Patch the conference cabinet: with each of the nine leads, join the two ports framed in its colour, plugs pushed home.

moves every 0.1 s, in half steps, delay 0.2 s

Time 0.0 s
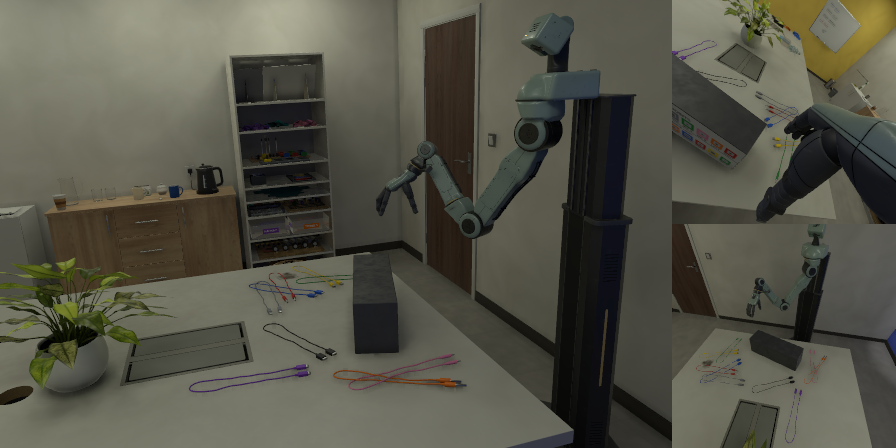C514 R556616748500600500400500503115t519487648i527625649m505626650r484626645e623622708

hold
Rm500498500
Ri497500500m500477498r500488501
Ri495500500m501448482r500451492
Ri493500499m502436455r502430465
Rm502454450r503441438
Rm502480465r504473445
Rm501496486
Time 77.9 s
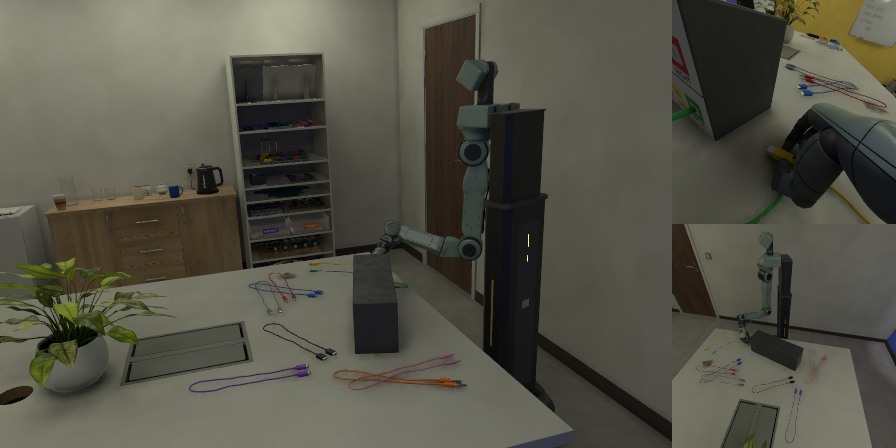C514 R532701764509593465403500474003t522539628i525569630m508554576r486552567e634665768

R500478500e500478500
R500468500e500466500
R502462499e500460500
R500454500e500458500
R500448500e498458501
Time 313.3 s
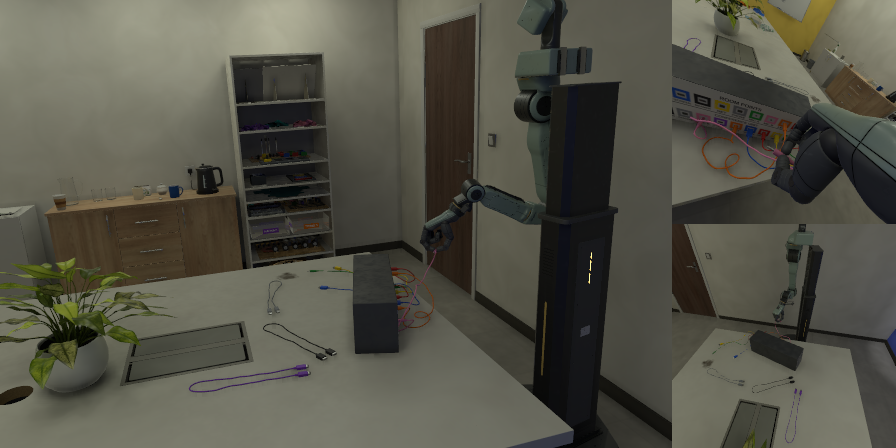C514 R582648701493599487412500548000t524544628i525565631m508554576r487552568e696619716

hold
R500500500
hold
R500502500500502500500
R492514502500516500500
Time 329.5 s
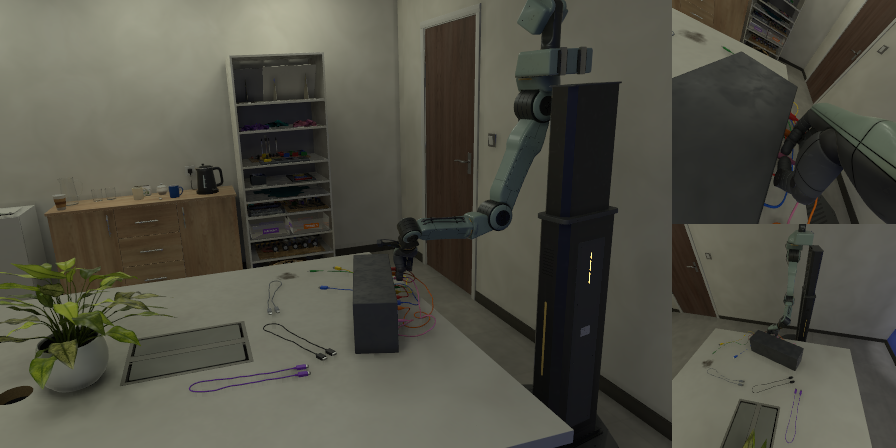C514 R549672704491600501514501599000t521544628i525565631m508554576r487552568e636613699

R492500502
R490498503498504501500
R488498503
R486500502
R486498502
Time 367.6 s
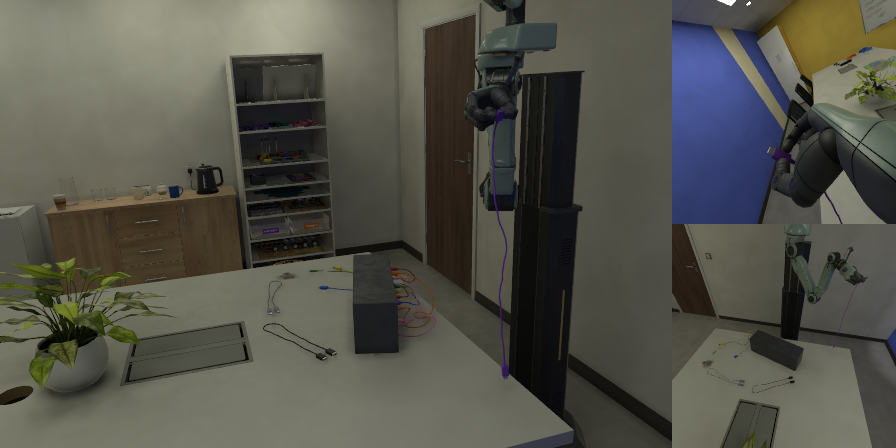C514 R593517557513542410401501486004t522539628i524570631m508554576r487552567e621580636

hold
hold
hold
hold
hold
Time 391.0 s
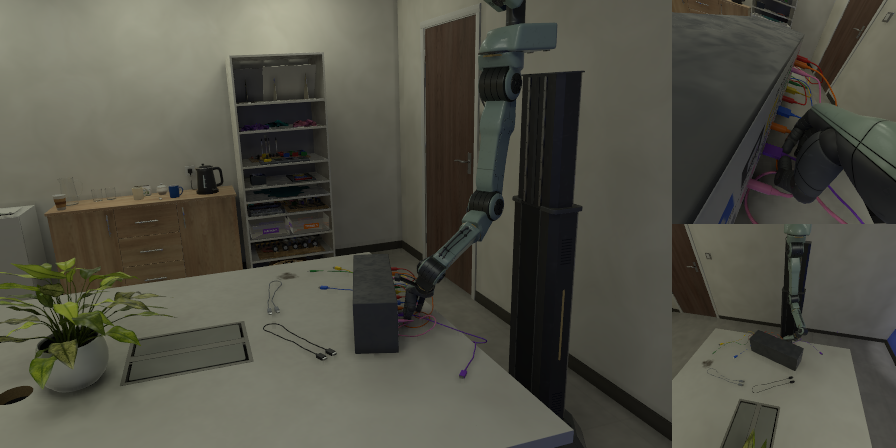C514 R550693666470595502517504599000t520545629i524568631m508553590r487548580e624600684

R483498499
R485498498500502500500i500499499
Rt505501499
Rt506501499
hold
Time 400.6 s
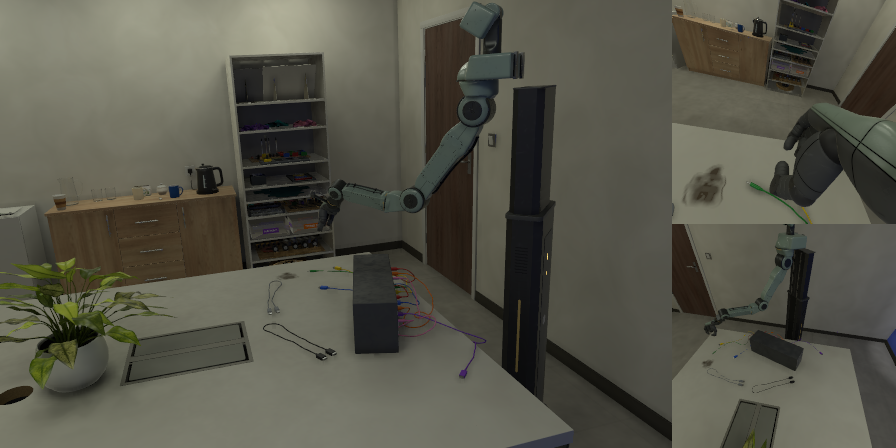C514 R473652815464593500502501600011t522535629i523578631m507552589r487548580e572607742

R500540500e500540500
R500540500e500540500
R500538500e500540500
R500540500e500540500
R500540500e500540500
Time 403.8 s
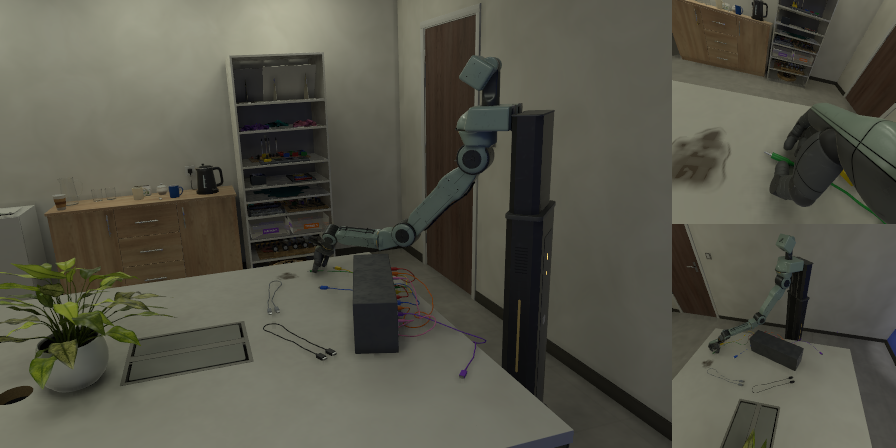C514 R465701816464593501504501600011t522535629i523578631m507552589r487548580e563638745

R502502499
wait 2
R500502500
R500504500
hold
R500504500i500497500
R500506500t500503500i501495500
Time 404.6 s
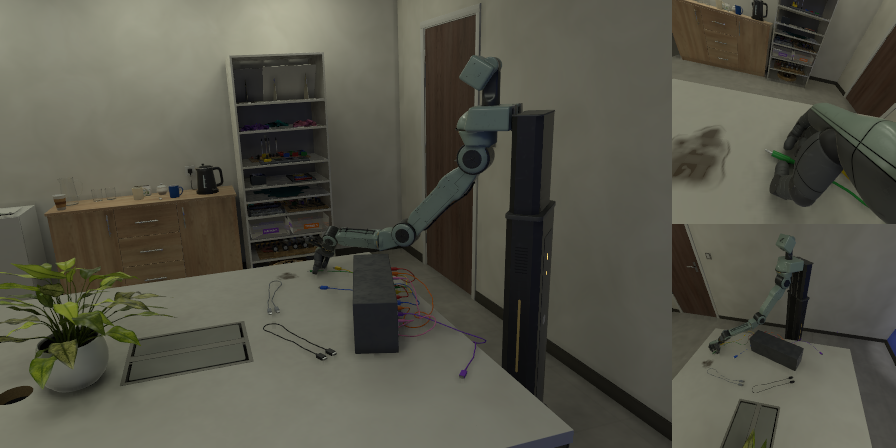C514 R465701816464593501504501600011t522535629i523578631m507552589r487548580e563638745

Ri501495500
Rt500503500i501495500
Rt500502500i501495500
Rt499502500i500495500
Rt499502500i500495500
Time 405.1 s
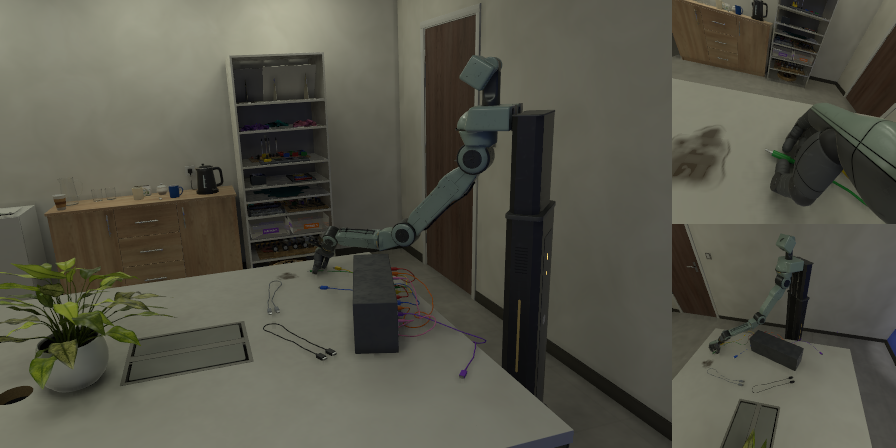C514 R465701816464593501504501600003t523539628i525570631m507552589r487548580e563638745

Rt499503500i500495500
Rt500503500i501495500
Rt500504501i500499500
Rt500501500i500499499
Rt500503498i500496497m501500497r500500497
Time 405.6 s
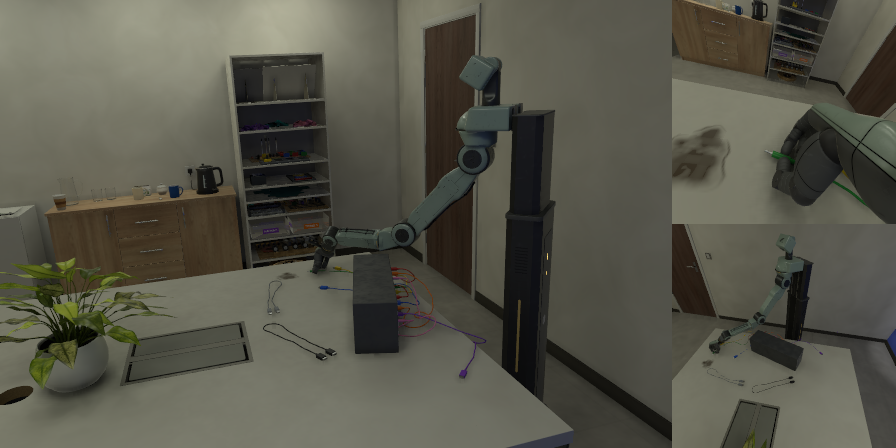C514 R465701816464593501504501600000t522542629i525566631m507552589r487548580e563638745

Rt500505497i501493496m501500496r500500496
hold
Rt501507498i501493497m500500496r500500496
Rm500500496
Rm500500496r500500497
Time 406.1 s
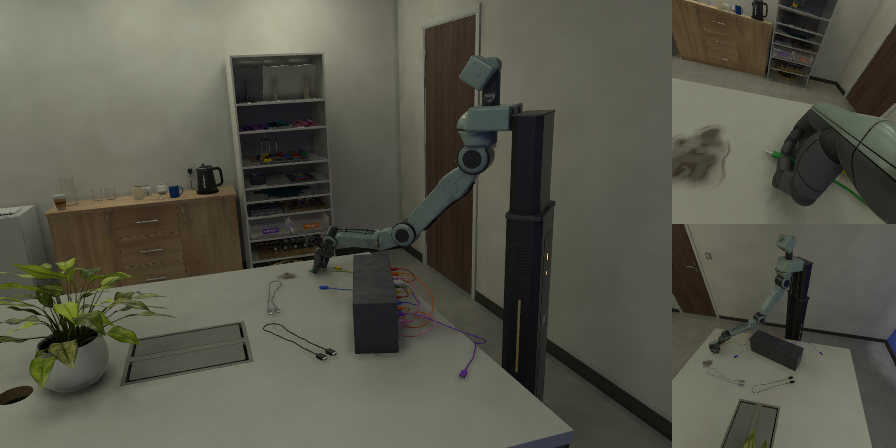C514 R465702816464593501504501600000t522542628i525564630m508552584r487548574e563638745

Rm500500496r500501497
hold
R500502500t501509496i502492495m500500496r500501497
R500496500t501512494i502489493m500501497r500501497
R500488500i502488493
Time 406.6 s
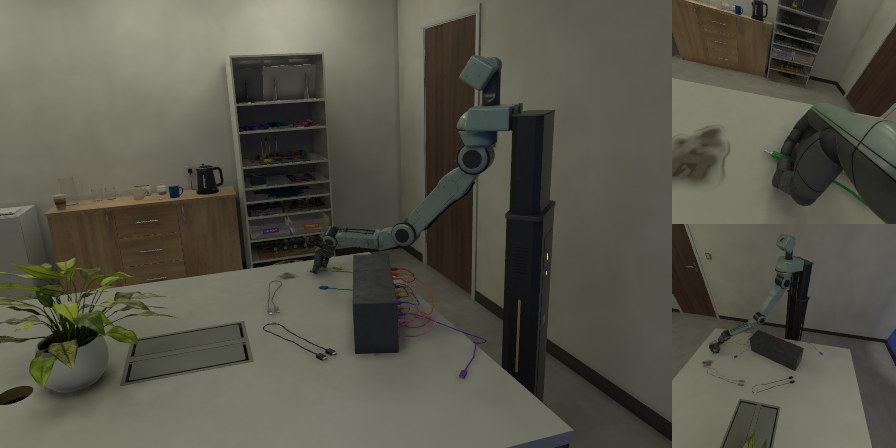C514 R465701816464593501504501600000t522542628i525564630m508552579r487549571e563638745

R502476499t501511495i502490494m500501498r500501498
R506466498t501507498i500493497r500502499
R517456493500496500500t501506497i497494497m500501499
R531454485500494500500t502506498i500494497
R550468473500492500500t502507497i502493496
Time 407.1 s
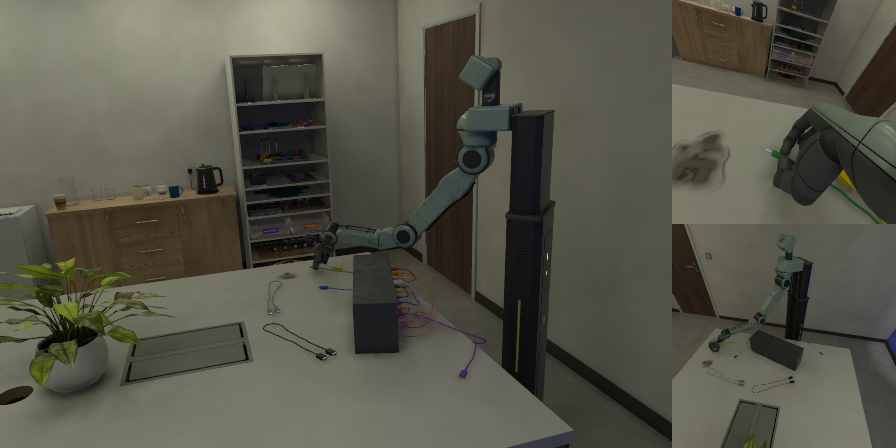C514 R466694815464593500503501600000t522543628i525564631m508554575r487552568e566641744

R564484464500488500500t502508496i502491495
R580494460500486500500t502510495i502490494
R587498455500484500500t502511495i502489493
R590500452498482501500t502512494i502488492
R590500452498482501500t502513493i501487491
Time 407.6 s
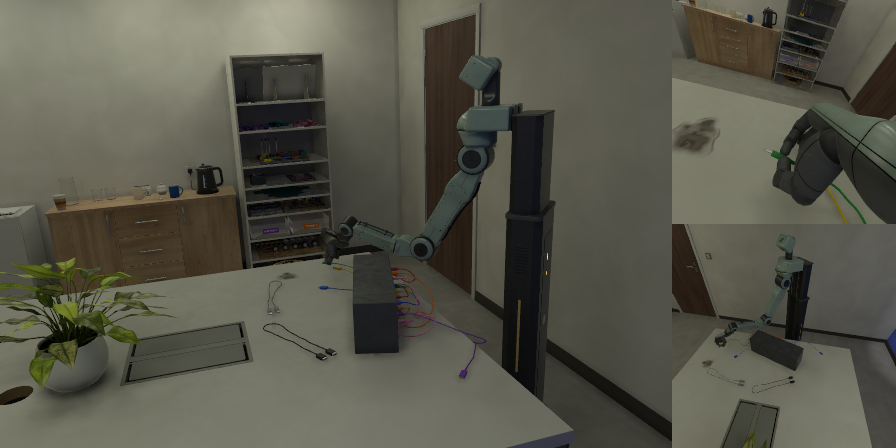C514 R488689804464593496490500600000t522543629i529564631m508554575r487552568e586654735

R591500454499484498500
R588500453499486498500i502487492
R581500457500490500500
R570502462500494500500
R548502473498496499500
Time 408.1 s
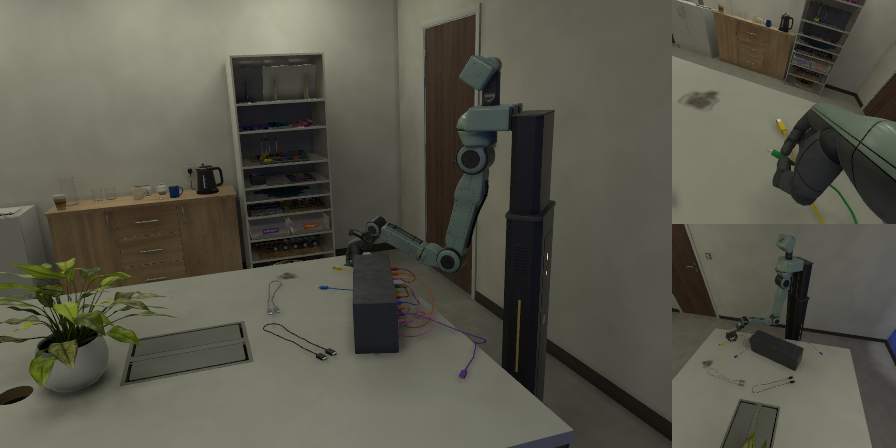C514 R511688791464593492478500598000t522543628i525564631m508554575r487552568e609662723

R529502485
R513500494t502511494i502489493
Rt502507497i502493496r500500499
Rt502506498i501494497
R500500500
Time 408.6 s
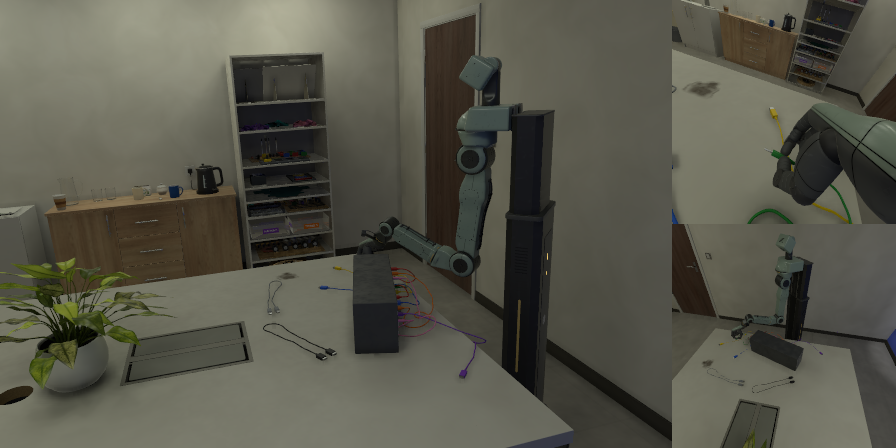C514 R517689788465593491477501597000t522543628i525564631m508554575r487552567e616663719

Ri501494496
hold
hold
R500496500
R500488500e502486499
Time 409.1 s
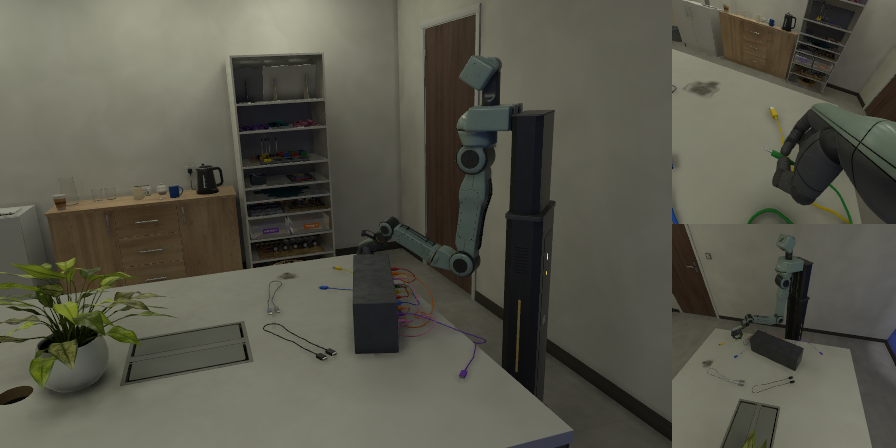C514 R517689788465593491477501597000t522543629i525564631m508554575r487552567e616663719

R500476500e501474498
R500468500e502466499
R500462500e502462499
R500454500e500458500
R500446500e498458501
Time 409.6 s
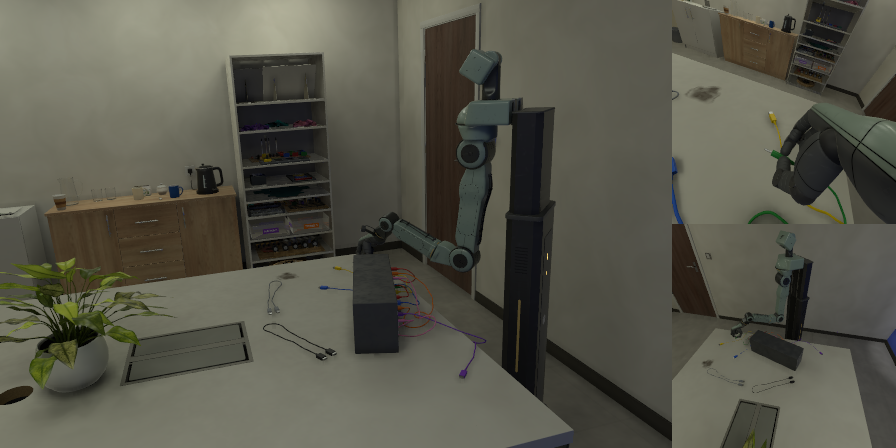C514 R517681788465593491477501597000t522543629i525565631m508554575r487552567e616656719

R500452500e500458500
R500458500e500458500
R500460500e502460499
R500460500e502460499
R500460500e502460499
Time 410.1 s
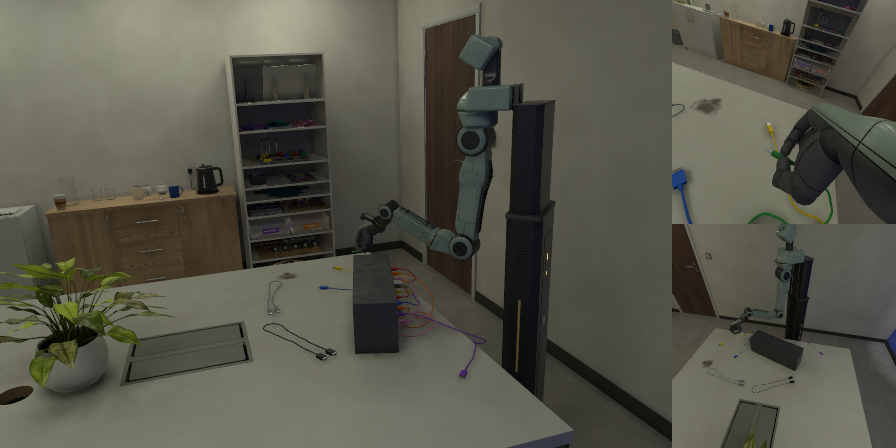C514 R517668788465593491477501597000t523543629i525565631m508554575r487552567e615644719

R500460500e502460499
R500460500e502460499
R500460500e502460499
R500460500e502460499
R500460500e502460499
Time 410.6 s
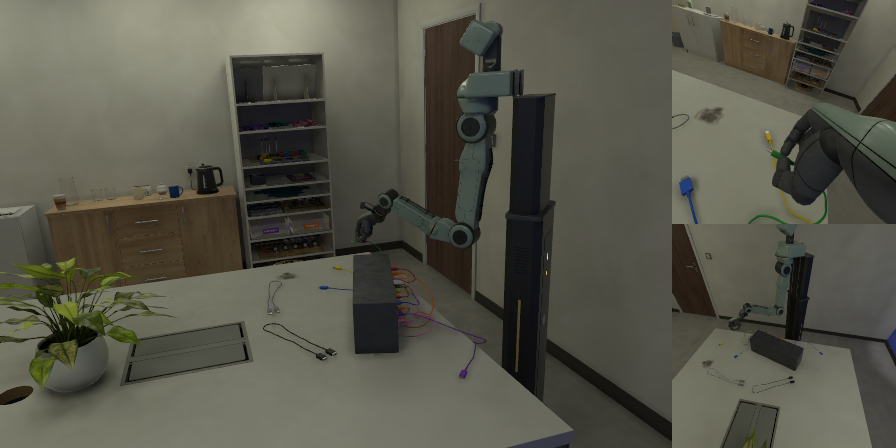C514 R517656788465593491477501597000t523543629i525565631m508554575r487552567e615633719

R500458500e500460500
R500460500e502460499
R500460500e502460499
R500462500e502460499
R500458500e500460500
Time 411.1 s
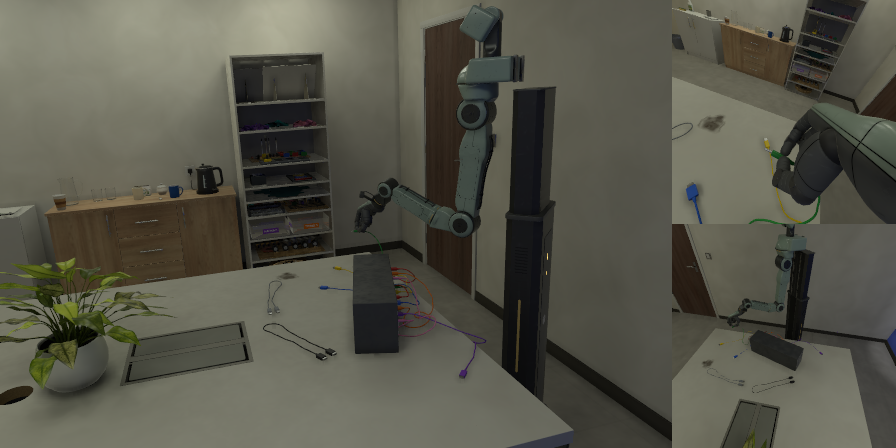C514 R517644788465593491477501597000t523543629i525565631m508554575r487552567e615622719

R500460500e502460499
R500460500e502460499
R500462500e502460499
R500460500e502460499
R500460500e502460499
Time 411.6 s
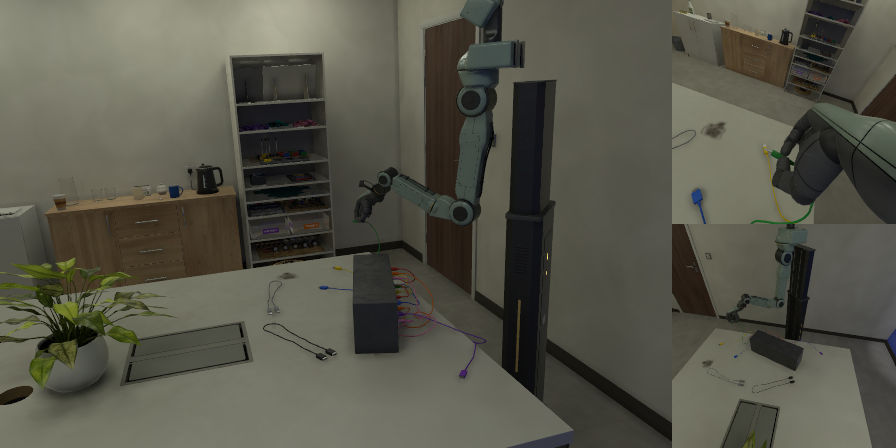C514 R517633788465593491477501597000t523542629i525565631m508554575r487552567e615610719

R500464500e503460497
R500474500e503462497
R499484498e503476497
hold
R500498500
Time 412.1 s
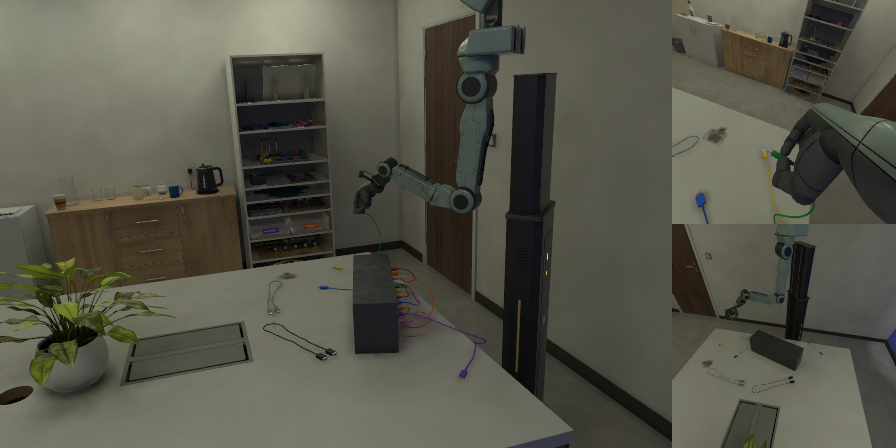C514 R517626788465593491477501597000t523542629i525565631m508554575r487552567e616600719

hold
hold
hold
hold
hold
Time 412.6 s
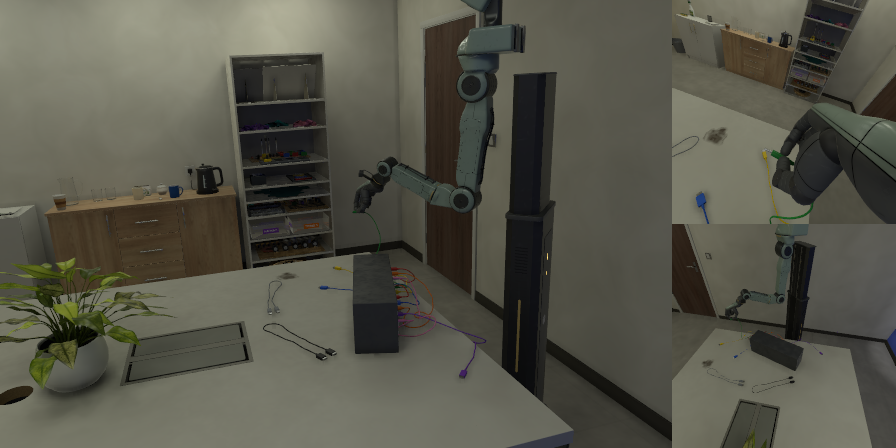C514 R517626788465593491477501597000t523542629i525565631m508554575r487552567e616600719

hold
hold
hold
hold
hold
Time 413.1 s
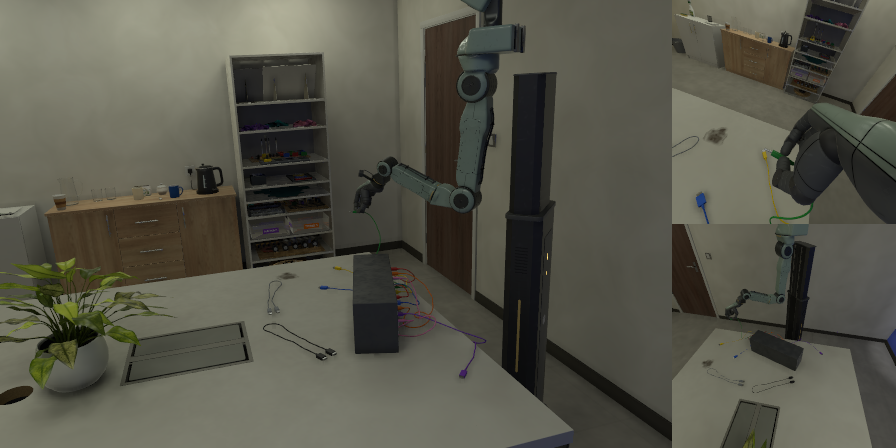C514 R517626788465593491477501597000t523542629i525565631m508554575r487552567e616600719

hold
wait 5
R509506495504502499500
R518514490508506498500
R528522483513510494500
R537526478520514490500
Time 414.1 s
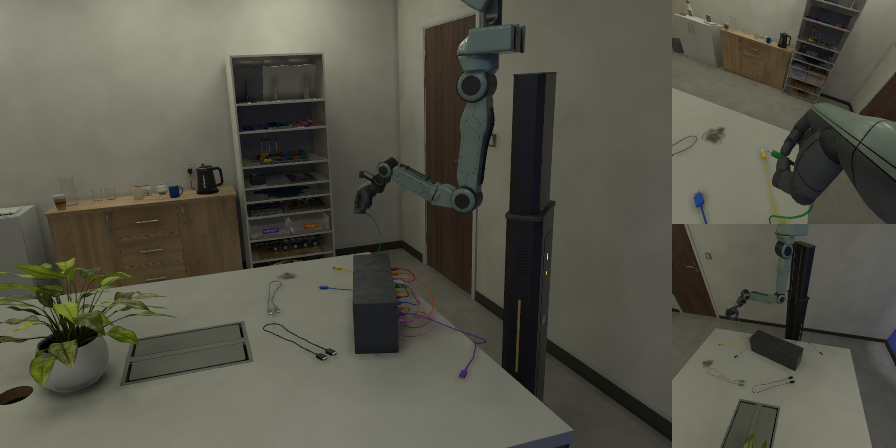C514 R520628787466594496480498598000t523542629i525565631m508554575r487552567e618601717

R534524480524518489500
R526520482526520488500t501507496i501493496r500500501
R521518486528520488500t501508495i501492495
R517516489528520488500t501510495i502491494
R517514489528520490500t501511495i502490494
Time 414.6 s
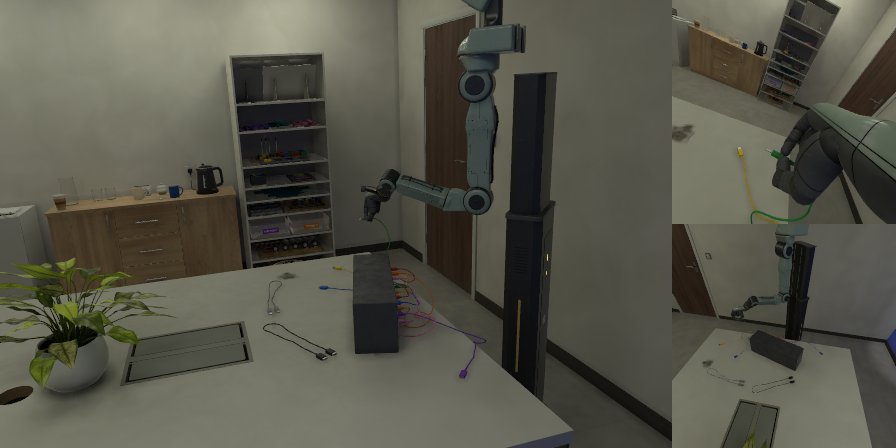C514 R528634783478595524496475597000t523542629i525564631m508554575r487552567e626601712

R517514489528520490500t502512494i503489493
R517514489528520490500t502514493i503487492
R517514487529520491500t502513493
R521518486529520493500
R524522482527520494500
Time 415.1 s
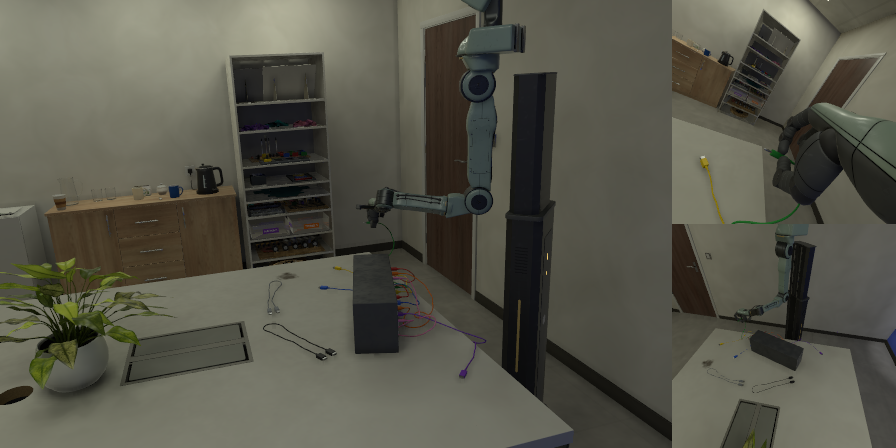C514 R534637781492587549510451587000t522543629i525565632m508554575r487552568e625601713

R536530473525518495500
R549538460524516495500
R560544449517510495500
R565548439510504497500
R567548432504496499500
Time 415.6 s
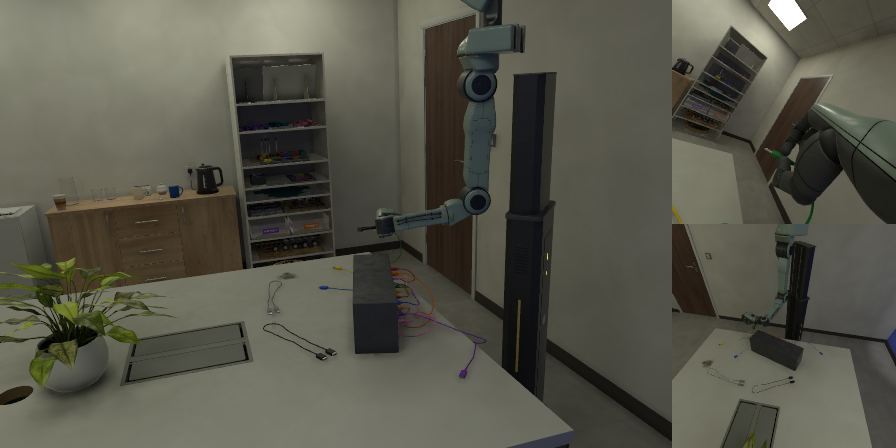C514 R547647771504571570519431569000t522543629i525565632m508554575r487552568e624601714

R564544427499488498500
R552536430498480499500
R542528437496472499500
R532520445494468500500
R524516449494466500500
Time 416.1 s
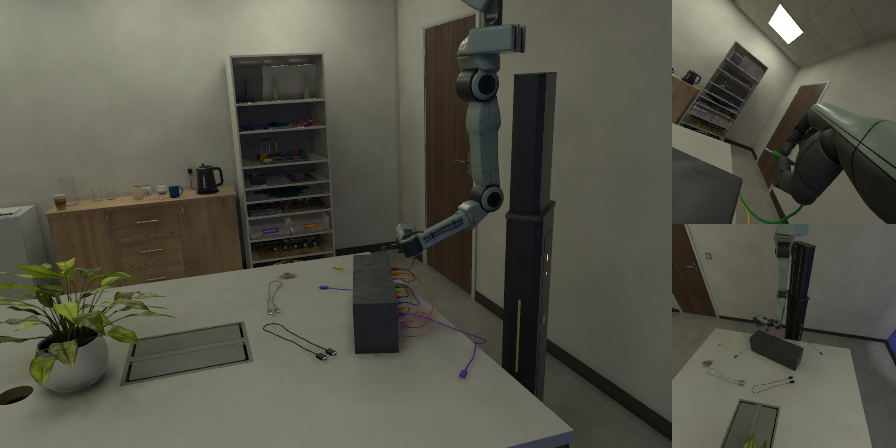C514 R560655754493570571509429570000t522543629i525565632m508554575r487552568e637600719

R519512451488468503500
R517510451481472508500
R512508457474480512500
R509506462469490514500
R507504467465498515500
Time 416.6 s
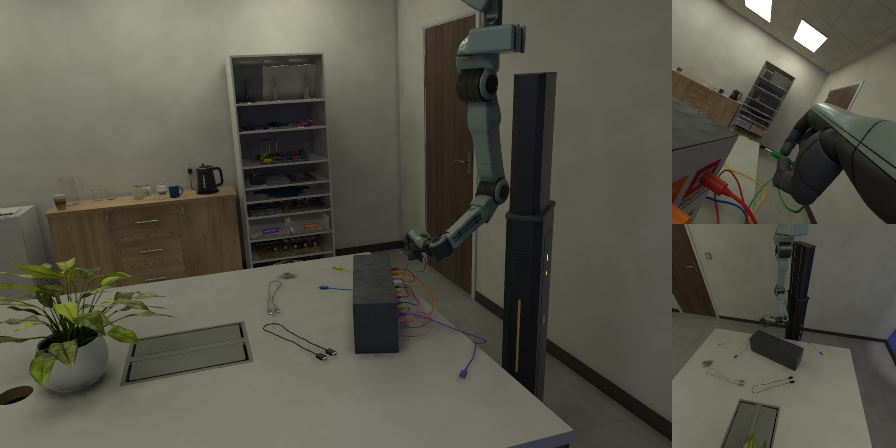C514 R564659740470575558493437578000t522543629i525565632m508554575r487552568e646596733

R504504472464502513500
R504504472464504511500
R504504472465504508500t502511494i502490493
R503504468464502504500t502509495i502491494
R503504462463502503500t502506497i502494496r500500499
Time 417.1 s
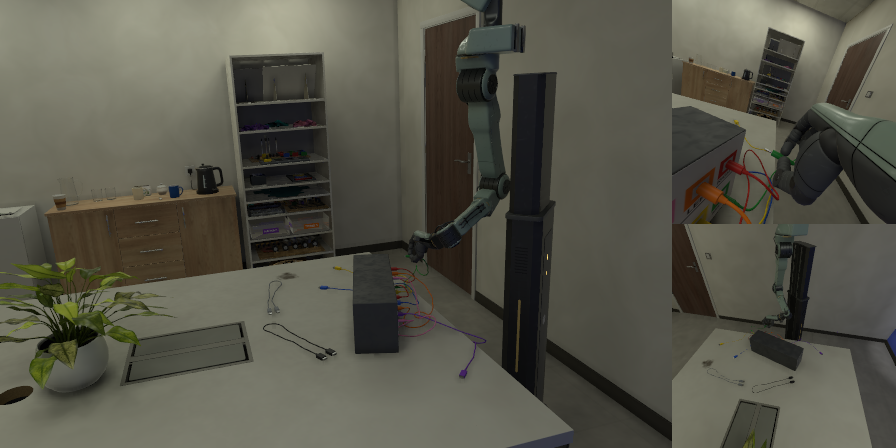C514 R565660730460586532501466594000t522543629i525565632m508554575r487552568e650594740

R501506448465500500500i502493496
R498510430468498497500i501493496
R494516416475498495500t501508496i500492495
R487522406483498492500t501510495i501491494r500500501
R483528409489496493500t501511494i502490493
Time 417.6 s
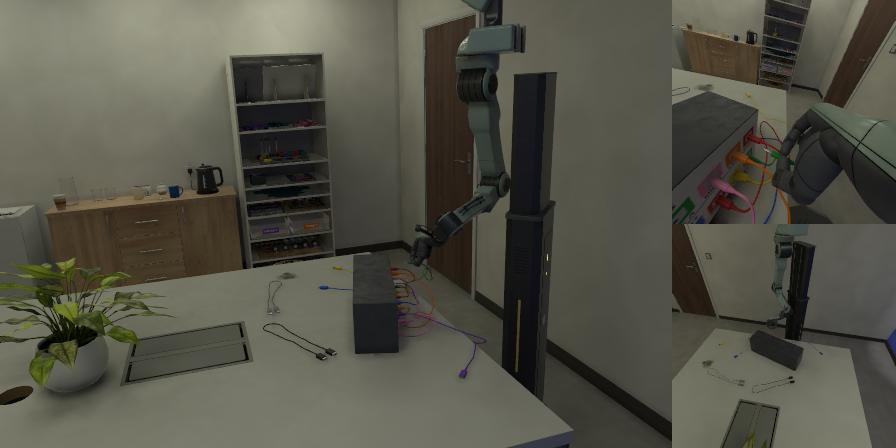C514 R565663712460592505501495600000t523542629i525565631m508554575r487552567e647594741

R481532416t502513494i503488493
R483528436t502514493i503487492
R487520458
R493512477t502513493i502488492
R497506488498498499500t502512494i503489493
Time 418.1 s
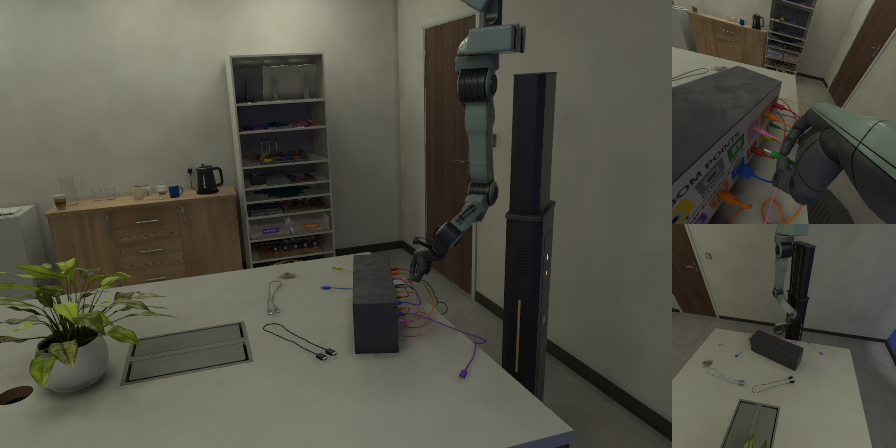C514 R561671692463593500500499600000t523542629i525565631m508554575r487552568e634599730

R499502496t501507496i501493496r500500499
R500500500499500498500i500494496
R500500500t501506497i498493496
Ri501494497
hold
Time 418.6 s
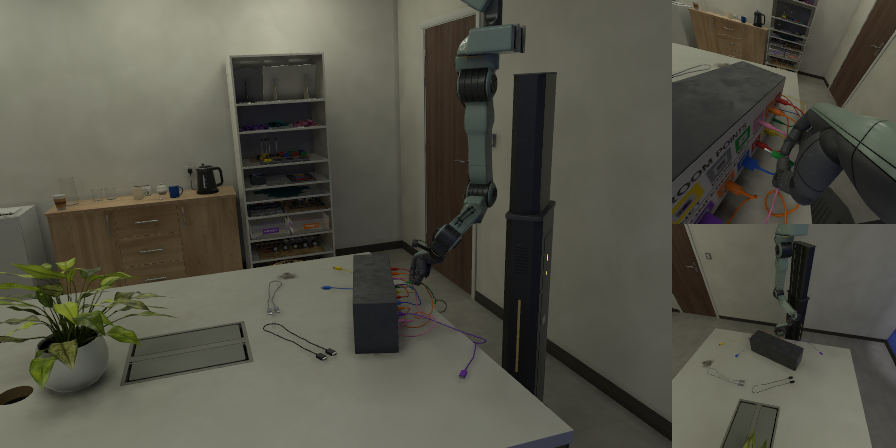C514 R561671691464593499499500600000t523542629i525565631m508554575r487552567e633599729

hold
hold
hold
hold
hold
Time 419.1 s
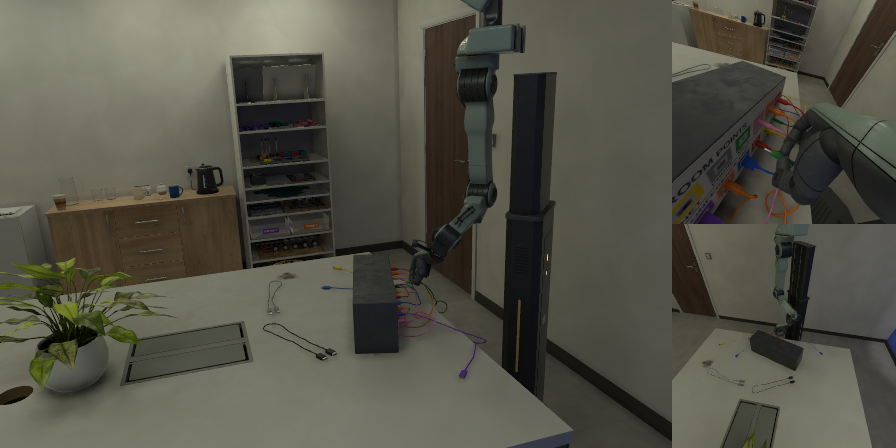C514 R561671691464593499499500600000t523543629i525565631m508554575r487552567e633599729

hold
hold
hold
hold
hold
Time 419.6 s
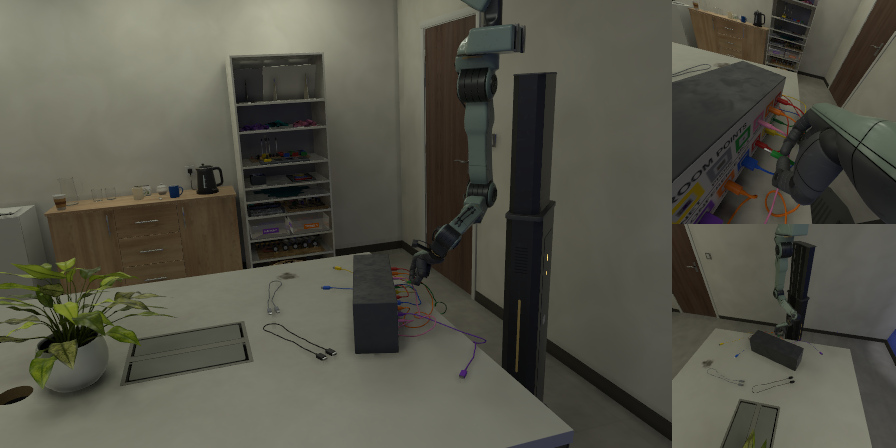C514 R561671691464593499499500600000t523543629i525565631m508554575r487552567e633599729

hold
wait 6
R492502500
R482502503499500498500
R472502504500502494500
R464502504500502494500
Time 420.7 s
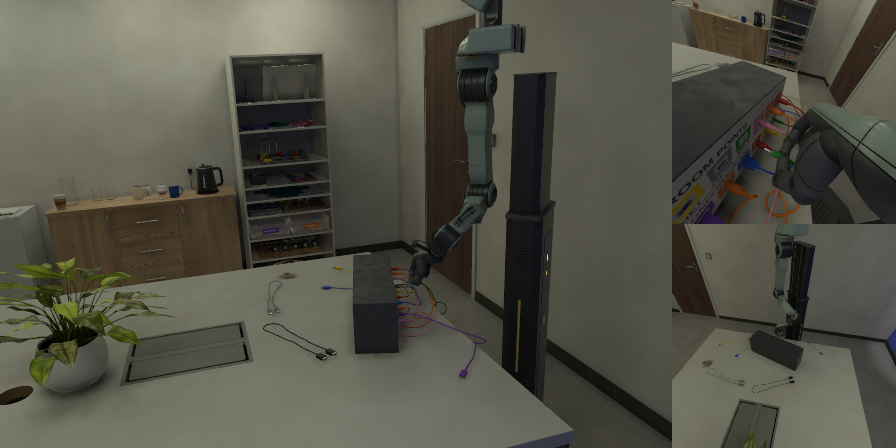C514 R559672691465594499499501600000t523543629i525565631m508554575r487552567e633599728

R468500503499500496500t501507497i501493496
R480500502t501508496i501492495r500500501
R490500501t501507497i501493496
R494500502t501506497i501494496
hold
